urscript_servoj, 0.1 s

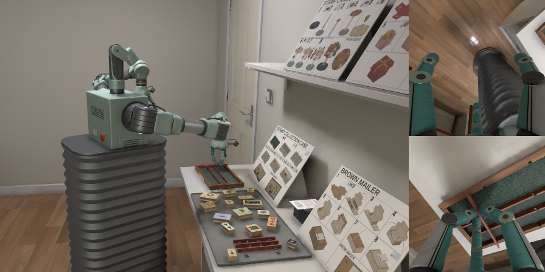R joints 77 6 -84 63 -141 110 9, 581 -21 864, 0 -5 -100, -98 -20 1, 2, tips 0 -7 146, 11 6 147, -7 4 146. L joints 110 73 -78 133 -115 137 -27, 303 331 1114, 0 -1 -100, 76 -65 0, 142, tips 0 82 147, 71 -41 147, -71 -41 147. Torso joints 376. Base. Camera -599 -1502 1507, 57 78 -25, 81 -58 2
servoj([1.3405, 0.1049, -1.4657, 1.0932, -2.4589, 1.9150, 0.1591]) # right
rq_move(252) # right
set_thumb([0.000, -0.007, 0.146]) # right
set_index([0.011, 0.006, 0.147]) # right
set_middle([-0.007, 0.004, 0.146]) # right
servoj([1.9250, 1.2694, -1.3591, 2.3284, -2.0114, 2.3992, -0.4679]) # left
rq_move(0) # left
set_thumb([0.000, 0.082, 0.147]) # left
set_index([0.071, -0.041, 0.147]) # left
set_middle([-0.071, -0.041, 0.147]) # left
set_torso([0.376])
set_base([0.000, 0.000, 0.0000])

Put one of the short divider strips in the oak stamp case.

servoj([1.3472, 0.0826, -1.4928, 1.0674, -2.4653, 1.9237, 0.1393]) # right
rq_move(255) # right
set_thumb([0.000, -0.002, 0.144]) # right
set_index([0.004, 0.001, 0.143]) # right
set_middle([-0.002, 0.001, 0.143]) # right
servoj([1.9251, 1.2684, -1.3585, 2.3288, -2.0107, 2.3992, -0.4662]) # left
